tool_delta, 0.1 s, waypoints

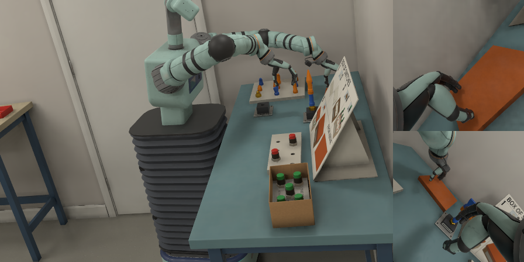R 230 669 1874, 0 100 0, 98 0 -21, 49, tips 13 8 104, 18 70 105, 4 71 105. L 459 765 2004, -1 100 0, -95 0 32, 50, tips 13 -8 105, 17 -70 106, 4 -71 105. Base. Camera 823, -8 39 92, 98 19 0

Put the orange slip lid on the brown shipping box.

R516506505501501499499t500500500i500500500m500500500 L501499520500500500499t500500500i500500500m500500500 B500501500
